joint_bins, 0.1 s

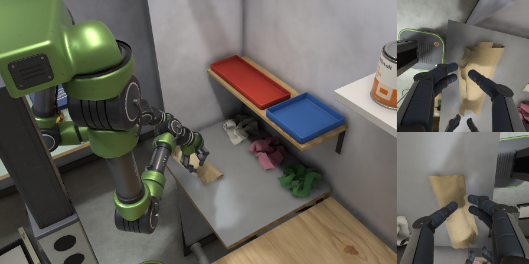R joints -49 -5 102 -35 -67 -126, 401 42 970, 10 0 -100, -100 0 -10, 18, tips 0 -18 145, 12 17 147, -12 17 146. L joints -8 -28 120 -12 -48 -162, 371 201 969, 10 0 -99, 99 9 10, 19, tips 0 19 145, 12 -17 147, -12 -17 147. Torso joints 816. Base. Camera -50 -884 1997, 35 68 -64, 86 -50 -7

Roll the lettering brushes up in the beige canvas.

128 128 128 128 128 128 39 128 128 128 128 128 128 128 128 128 129 128 128 129 128 127 38 128 128 128 128 128 128 128 128 128 128 128 128 128
